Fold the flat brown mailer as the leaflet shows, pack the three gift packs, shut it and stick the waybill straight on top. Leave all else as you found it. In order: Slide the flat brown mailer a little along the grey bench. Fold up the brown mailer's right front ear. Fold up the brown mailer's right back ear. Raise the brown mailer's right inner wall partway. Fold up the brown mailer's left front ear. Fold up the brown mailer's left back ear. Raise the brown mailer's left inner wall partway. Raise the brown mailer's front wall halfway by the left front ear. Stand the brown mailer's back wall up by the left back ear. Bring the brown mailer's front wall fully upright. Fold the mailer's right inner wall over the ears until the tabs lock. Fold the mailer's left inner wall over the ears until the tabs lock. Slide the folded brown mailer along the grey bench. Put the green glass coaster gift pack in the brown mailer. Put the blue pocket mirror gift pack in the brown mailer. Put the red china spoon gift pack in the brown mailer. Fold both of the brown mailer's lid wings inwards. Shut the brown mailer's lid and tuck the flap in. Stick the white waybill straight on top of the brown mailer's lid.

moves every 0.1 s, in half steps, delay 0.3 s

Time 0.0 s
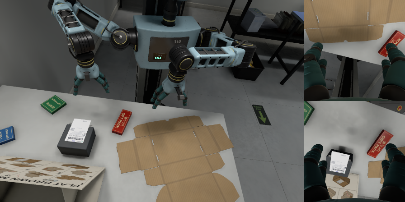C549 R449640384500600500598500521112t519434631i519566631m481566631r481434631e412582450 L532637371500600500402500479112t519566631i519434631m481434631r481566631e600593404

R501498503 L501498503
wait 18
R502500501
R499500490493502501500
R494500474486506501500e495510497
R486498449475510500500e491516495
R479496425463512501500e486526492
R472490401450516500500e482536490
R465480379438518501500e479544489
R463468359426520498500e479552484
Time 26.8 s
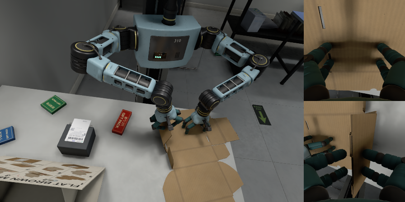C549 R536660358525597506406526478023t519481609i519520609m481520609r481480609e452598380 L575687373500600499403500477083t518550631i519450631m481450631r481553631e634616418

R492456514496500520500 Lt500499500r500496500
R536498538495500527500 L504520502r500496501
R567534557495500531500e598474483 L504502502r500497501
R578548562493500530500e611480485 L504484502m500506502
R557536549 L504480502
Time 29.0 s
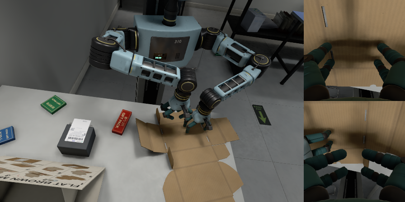C549 R542657367500600500403500478023t519481609i519519609m481519609r481480609e467590380 L575685373500600500403500478083t518550631i519450631m481451631r481549631e635614418

R546634516t500484517r500484517 L597480611493500530500t500484483i500517483m500516483r500483483
R532618513i500512511m500512511r500488511 L597482614493500530500t500487487i500514486m500513487r500486486
R514598508t500497504i500506505m500506505r500494505 L590490610494500528500t500489490i500512489m500511490r500488489
R504574505 L568516585498500521500t500491494i500509492m500509493r500491492
R499556502t500498501e513524498 L540540556500500513500t500492497i500508496m500508496r500492496
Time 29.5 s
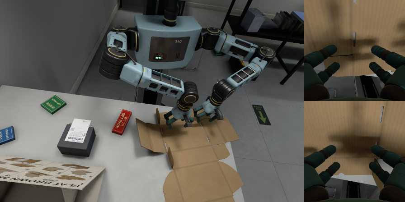C549 R549679369499600500403499477064t519459627i519539627m481539627r481460627e477600377 L590682390483598495404483478046t519531615i519468617m481469616r481532617e653615446

R499534502 L519542528501500507500t500497499i500504498m500502498r500496498
Lt500497499i500503499m500504499r500497499
R496518500 Lt500498499i500503498m500503499r500497498
Lt500495497i500507496m500507496r500493496
L500502500t500498500i500503499m500502499r500497499
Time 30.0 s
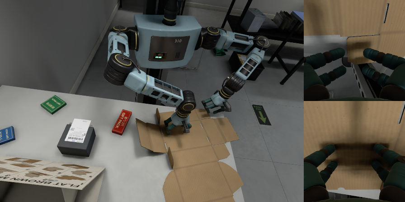C549 R550688370500600500403500478069t518458629i519543629m481543629r481457629e479604376 L599687402473596493406472478027t519521609i519478610m481478609r481522610e656616466

Lt500501501i500500501m500500501r500500501
hold
Rt500499500
L497498496
L498498495
hold
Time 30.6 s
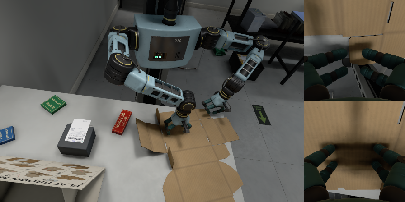C549 R550688370500600500403500477069t518458629i519543629m481543629r481457629e479604376 L599688402473596494406472478023t519520609i519481609m481481609r481519609e656616466

hold
hold
R498520499 L496518498
R498522499m500501501r500501501 L493534496
Rt500498501 L487534495
L481520494
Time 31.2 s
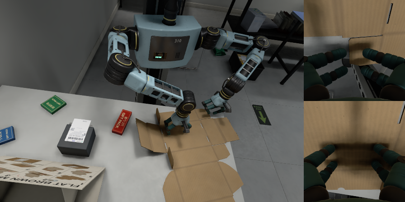C549 R550688370500600500403500478069t518457629i519543629m481543629r481457629e480604376 L599687401473596494406472478023t519520609i519480609m481481609r481519609e656616465

R496524500i500500501 L476508494
L476500494
L481484494
L481468494
L477450492
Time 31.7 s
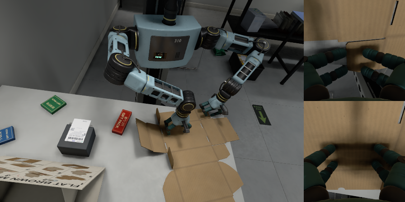C549 R550688370500600500403500478069t518458629i519543629m481543629r481457629e480604376 L596692401473596494406473478024t519520609i519480609m481480609r481519609e656618461

Rt501496500m500499502 L469438490i500504498m500504498
Ri500499501r500499501 L457438488i500506498m500506498e497482471
L447442485i500508497m500508497
L434452483i500509497m500509497
Rt500497500 L425466480i500509497m500510497
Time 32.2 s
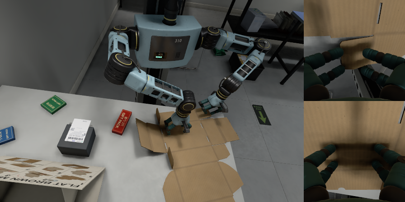C549 R550688370500600499403500477070t519458629i519544629m481544629r481458629e479604376 L594684400473596494406473478029t519520609i519475611m481475611r481519609e656616460

Ri500498500 L418484479i500507499
Rm500499501r500499501 L420498480m500504501
L425514480i500500503m500500503
Rt499500500 L428530482i500497504m500498504
L434548483i500496504m500496504e468514433
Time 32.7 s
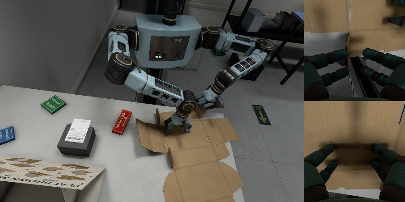C549 R550688370499600500403499477071t519455629i519542629m481542629r481457629e480604376 L581675397474596494406473478018t519520609i519486605m481486605r481519609e653614447

Rt499501500i500501500r500501501 L441564486i500494505m500494505e467522439
Rm500501501 L451572489i500493504m500492505e470526450
L461568492i500495502e474528461
R497524501t500501501 L474548493m500497501
Rt500502501 L486522497i500499500m500498500
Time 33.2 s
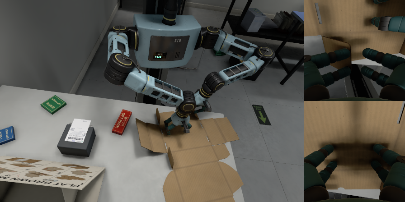C549 R550688370500600500403500477071t518455629i519542629m481542629r481457629e480604376 L568683394474596494406473478020t519520609i519484609m481484609r481519609e647617433

L498470499i500500499
Rt500502500 L509426500m500498500
L526392498
Rm500500501 L547386493
L581412485m500500499
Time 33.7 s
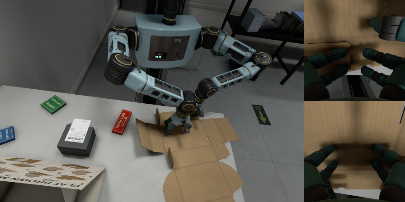C549 R550688370500600500403500477071t518456629i519543629m481543629r481458629e480604376 L564687393473596494406472478023t519520609i519480609m481480610r481519609e645617431

L613448472m500501500
Rt500502500 L629480459
Ri500499500 L632502446m500501500
R496524500i500499501m500499501 L615522426
Ri500498501 L595536408e495506484
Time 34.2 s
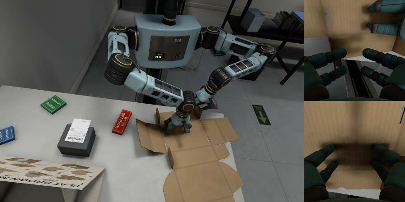C549 R550688370500600500403500477071t518456629i519543629m481543629r481458629e480604376 L578670390473596493406472478023t519520609i519481609m481479609r481519609e652612444

Rr500499501 L577546396e484506455
L565552388
Rt501502501m500498501r500498501 L558554384
L557556383
L555556382
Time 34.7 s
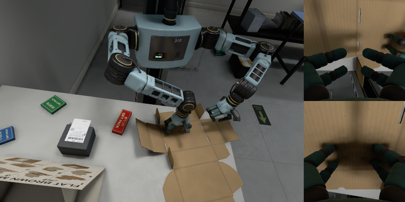C549 R550688370500600500403500477071t518457629i519544629m481544629r481458629e480604376 L597674376472596494407472478023t519520609i519481609m481480609r481519609e652613444

Rt501503500 L554554388
Ri500498501 L538538418
L520522454
Rt500502500r500498500
Ri500497500
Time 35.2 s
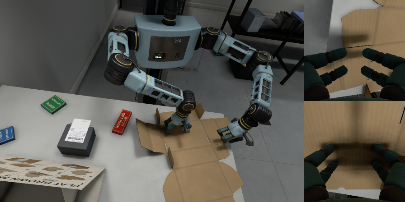C549 R550688370500600500403500477070t519457629i519543629m481543629r481458629e480604376 L610685352472596495407472478023t519520609i519481609m481480609r481519609e642619426

hold
hold
Rt499502500
Rm500498501
Rr500498501 L499502497
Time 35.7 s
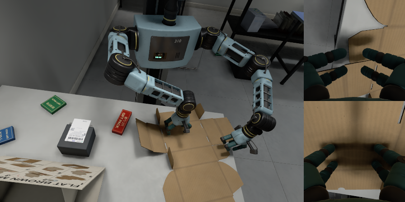C549 R550688370500600500403500477070t519457629i519543629m481543629r481457629e480604376 L612687348473596494406472478023t519520609i519481609m481480609r481519609e640620425

hold
L499502497
hold
Rt500501501
Ri500498501
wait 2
L498520499
L495534497
L488534496
L481522494
L476510494
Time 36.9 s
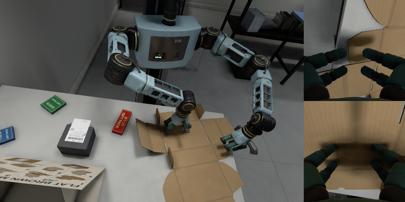C549 R550688370500600500403500477069t519458629i519543629m481543629r481457629e480604376 L611689348473596494406472478023t519520609i519481609m481480609r481519609e640621424

L476500494
L481486494
L482468495
Rr500498501 L476452494
Rt500500501 L468438492m500504499
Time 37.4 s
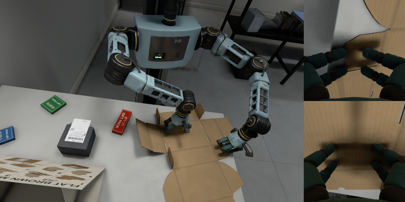C549 R550688370500600500403500477069t519458629i519543629m481543629r481457629e480604376 L609692347473596494406472478024t519520609i519480609m481480609r481519609e639622423

L456436490i500505498
Rt500499501i500497501m500497501 L444440486i500506498m500506498
Rt500499500 L433454484i500507498m500507498
Rt500498500 L425468482i500507498m500507498e474480472
L419484481m500506499
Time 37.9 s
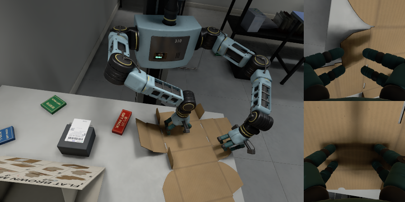C549 R550688370500600500403500478069t519458629i519544629m481544629r481458629e479604376 L606683346473596493406473478028t519520609i519476610m481476610r481519609e638618422

Ri500497500 L419500481m500503501
Ri500497500 L422516480m500500503
L427532483i500497504m500498504
L435552485i500496504m500496504
L443566487i500494505m500494505
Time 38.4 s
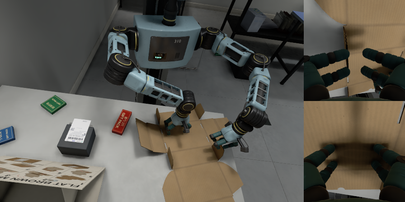C549 R550688370500600500402500478069t519457629i519542629m481542629r481456629e479605376 L590675343474596494406473478018t519520609i519486606m481486606r481519609e632614416

L454574489i500494504m500493505
Ri500499501m500499501 L462568491i500497501m500494503
L476550494
Rm500499501r500500501 L488522498i500499499m500496501
Rm500500501 L500468500m500498500
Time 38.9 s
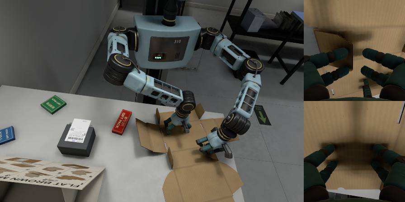C549 R550688370500600500403500478069t519457629i519542629m481542629r481456629e479605376 L578685340473596494406473478022t519520609i519481610m481482610r481519609e624620411

Ri500499500r500500501 L510420503
Rr500500501 L531388514
Rr500500501 L551384532
Rt500500499r500501500 L580416559m500502499
Rr500501500 L604454581
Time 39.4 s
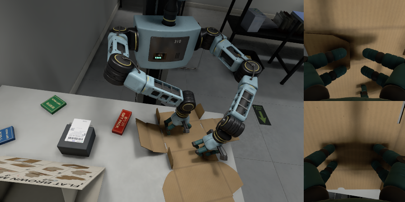C549 R550688370500600500403500478069t519457629i519542629m481542629r481457629e479605376 L577682340473596493406472478024t519520609i519480609m481478610r481519609e626617412

Rr500501500 L617490595
Ri500499501 L621514600503500499500e587500608
Rt500499501r500500501 L617536595504500497500e571504604
L613552590
L610562587504502497500
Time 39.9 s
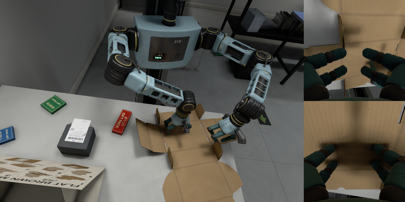C549 R550688370500600500403500478070t519458628i519543629m481543629r481457628e480605376 L595670353473596492406472478024t519520609i519480609m481480610r481519609e643613428

L606566585503502495500
L606568582
L599566578
L572548557502500496500
Rt500498501 L540526531
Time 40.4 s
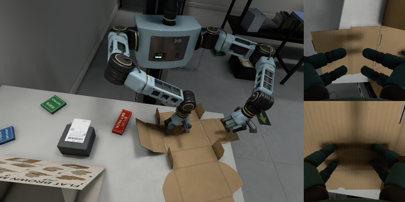C549 R550688370500600500403500478070t519458629i519543629m481543629r481457629e480604376 L617680371475597493406474479024t519520609i519480609m481480610r481519609e653615448

L516510513
hold
Rr500500501 L500502500
Rr500500501
L499504497
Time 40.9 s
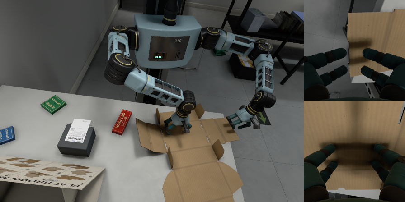C549 R550688370500600500403500478069t519458629i519543629m481543629r481457629e480604376 L629687380476597494405476478024t519520609i519480609m481480610r481519609e655616456

L497518496
L493534496
L487532495
Rt500497500 L481520494
L476508494
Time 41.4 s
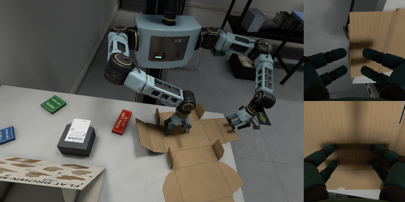C549 R550688370500600500403500478069t519458629i519543629m481543629r481457629e479604376 L628690380477597494405476478024t519520609i519480609m481480610r481519609e655617455

L476500494
L481488494
L484472496
Ri500498500 L481456494m500502499
L476444494i500503499
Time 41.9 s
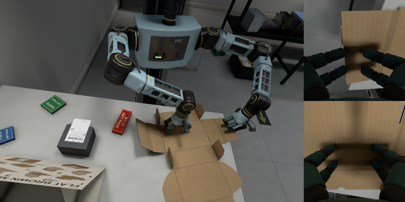C549 R550688370500600500403500478070t519458629i519543629m481543629r481457629e479604376 L625692379477597494405476478025t519520609i519479609m481479610r481519609e655618453

L466440491m500505498
Rt500496500r500499501 L457440491i500506498m500507497
Rm500498501 L446446487i500507498m500508497e497482480
L446458487i500508497
L482474495i500508498m500509497
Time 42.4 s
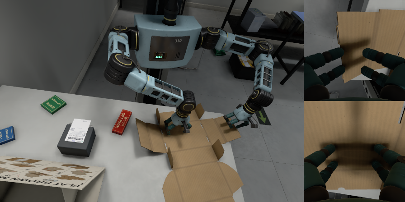C549 R550688370500600500403500478070t519458629i519543629m481543629r481458629e479604376 L622681378477597494405476478028t519520609i519476610m481476611r481519609e655615453

L528498506m500508498
Rt500499500 L563532514500500504500i500504500
Ri500498501 L575560518499500506500i500499501m500499501
Rt500501500 L554584513i500497501m500496502
L527592505500500504500i500496501
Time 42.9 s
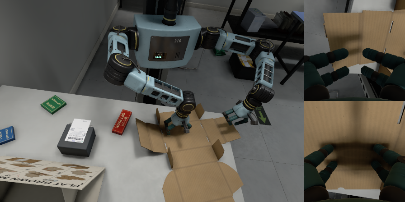C549 R550688370500600500403500478072t519454629i519542629m481542629r481456629e480604376 L621677378476597494405476478020t519520609i519484608m481485607r481519609e655614453

Rt500502500i500498501 L490570497m500497501
L464534492
Rt500502500 L444486486499500497500
L438446485
Rt500503501 L436418484e497474480
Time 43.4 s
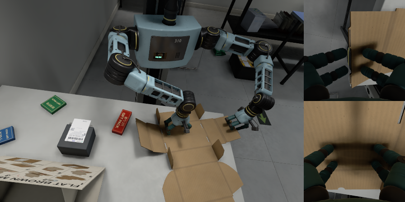C549 R550688370500600500403500478072t519455629i519543629m481543629r481457629e480604376 L626691379473596494406473478023t519520609i519481609m481481609r481519609e655617454

L438404485501500498500
L433402484
L425406482
L416416479
Rt500503500 L407428479
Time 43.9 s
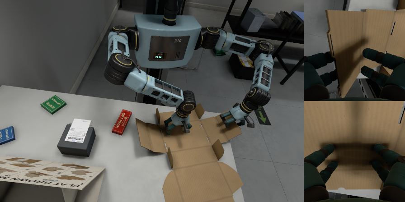C549 R550688370500600500403500478071t519456629i519543629m481543629r481458629e480604376 L613677376475597494406474478024t519520609i519480609m481480609r481519609e654614450

L403442477
L400458478
Rm500497501 L403470477
L415480481e467482443
Rt500503500i500496501r500498501 L466476491499500497500i500501500
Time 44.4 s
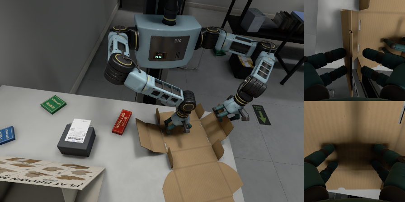C549 R550688370500600500403500478071t519457629i519543629m481543629r481458629e480604376 L596663372475597494406474478024t519520609i519480609m481480609r481519609e650610439

L520464504501500494500
L551440511502500488500
L551428519503500486500
Ri500497500 L522454544508500486500
L492494573511500488500
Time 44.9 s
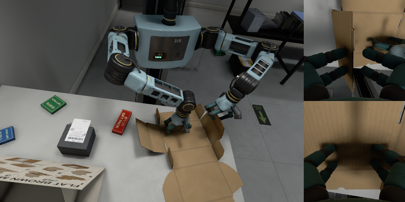C549 R550688370500600500403500478070t519457629i519543629m481543629r481457629e480604376 L589657370477597495405476478023t519520609i519480609m481480609r481519609e647607434

L470528597515502490500
L461544611515502492500
L458550616517502493500e513508525
L457552618516500495500
L457556613516500495500
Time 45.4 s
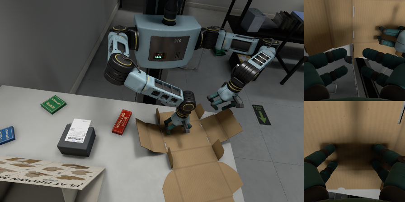C549 R550688370500600500403500478070t519457629i519543629m481543629r481457629e480604376 L590654385486599501403486478023t519520609i519481609m481480609r481519609e650605440

Rt500502500 L460562603515500494500
L472574578
L485580549508502498500
L494562524
L497536510i500499500
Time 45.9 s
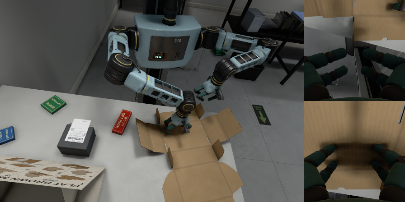C549 R550688370500600500403500478069t519458629i519543629m481543629r481457629e480604376 L583665406490599510403493477023t519520609i519481609m481480609r481519609e651608443

hold
Rt500501501
hold
hold
Rt500501500m500497500 L498510499t500495500i500505500m500505500r500495500
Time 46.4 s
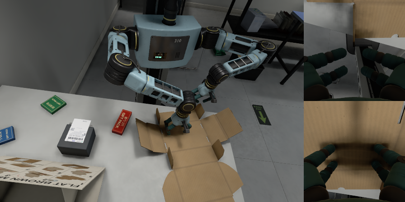C549 R550688370500600500403500478069t519458629i519543629m481543629r481457629e480604376 L582673410490599512403493477024t519520609i519480609m481480609r481519609e651611443

Rr500499500 L496518498
Ri500497501 L496530498t500495500i500505500m500505500r500495500
L498538499t500495500i500505500m500505500r500495500
Rm500498501 L498540499t500495500i500505500m500505500r500495500
L501536498t500495500i500505500m500505500r500495500
Re503512499 L499524497t500495500i500505500m500505500r500495500e499502497
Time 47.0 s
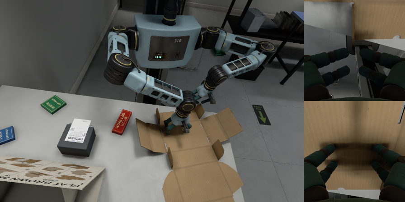C549 R550688370500600500403500478069t519457629i519543629m481543628r481457629e480604376 L581677410490599512403493477013t519514609i519485609m481486609r481514609e651612442

Lt500495500i500505500m500505500r500495500
Rr500499501 Lt500495500i500505500m500505500r500495500
Rt500500501 L500502500t500499500i500501500m500503500r500497500
Lt500495495i500508493m500507494r500493494
Lt500490489i500516484m500514485r500485485
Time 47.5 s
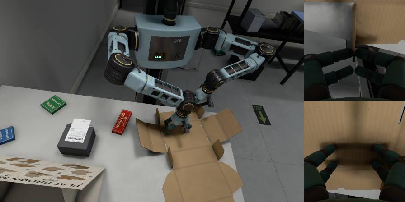C549 R550688370500600499403500478069t519458629i519543629m481543629r481457629e480604376 L581682409490599512403493477000t519507609i519491610m481493609r481507609e651613441

Rm500498501 L499496493t500487486i500521477m500519478r500481478
L500488487502498501500t500488488i500519480m500517481r500482481
L502480479504498502500t500487490i500519482m500518483
Rm500498502r500500501 L504476472504500502500r500483483
L506474467504500500500
L507476463504500500500i500519481m500517483
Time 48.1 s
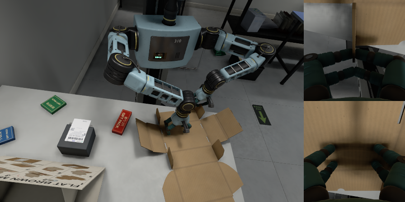C549 R550688370500600499403500478069t519458629i519543629m481543629r481457629e479604376 L582681409490599512403493477000t519506607i519493607m481495606r481504606e651613441

L507478458504500500500
L507480458504500500500
Rt500499500 L508484456504500502500
Rm500498501 L509488455504500502500
L509492455508500502500
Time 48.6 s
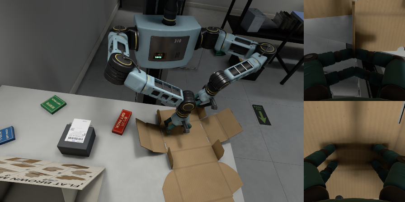C549 R550688370500600500402500478069t519458629i519543629m481543629r481457629e480604376 L583676403489598516403493476000t519505608i519493608m481495606r481505607e649611438

Ri500498500 L507496454514500503500
L507498454520500504500
L507502454527500505500
Rm500499501 L509506455528500506500
L509510455530500507500
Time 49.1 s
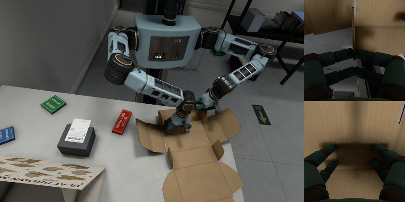C549 R550688370500600500402500478069t519457629i519542629m481542629r481457629e480604376 L584674395488597522403493476000t519505608i519493608m481495606r481505607e646611433

Rr500501501 L508514456532500508500
L507516458532500508500
Ri500499500 L507520463532500508500
L505522466530500507500
L503520477522500505500
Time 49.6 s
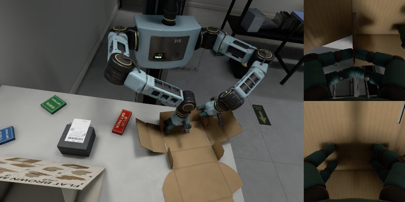C549 R550688370500600500402500478069t519457629i519542629m481542629r481457629e480605376 L586674387483589541403494475000t519505608i519493608m481495606r481505607e639614423

hold
L501510494
Rm500500501
Rr500502501
hold
